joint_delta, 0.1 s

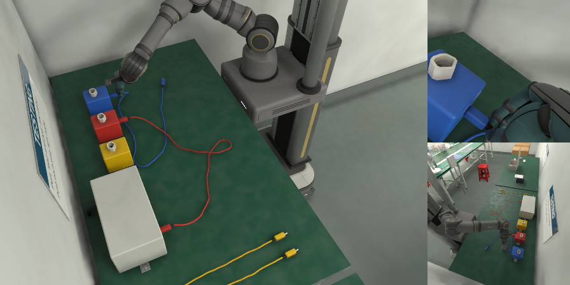R joints -144 -56 -118 86 -89 85 137, 575 -69 46, 23 0 -97, -1 -100 0, 0, tips 11 33 104, 18 47 106, 3 43 104. Torso joints 460. Base. Camera 653 960 940, -25 -59 -77, -92 40 -1

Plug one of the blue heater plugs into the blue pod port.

R504503502505497494502520t502488500i500511499m500514501 B500500500
